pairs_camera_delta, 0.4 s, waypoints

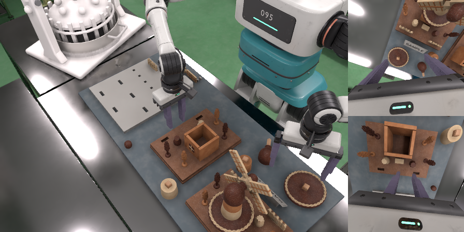R 6 17 1141, 6 65 76, -81 47 -34, 42. L 348 147 916, 6 64 76, -93 -24 28, 128. Base. Camera 997, -6 -64 -77

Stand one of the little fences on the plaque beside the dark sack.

R: position x=-4 y=-118 z=+94 rotation rx=+0.4 ry=+1.2 rz=+1.0 grip=-8 | L: position x=+0 y=+0 z=+0 rotation rx=-0.1 ry=+0.0 rz=+0.0 | base forward=+0 left=+0 turn_left=+0.0
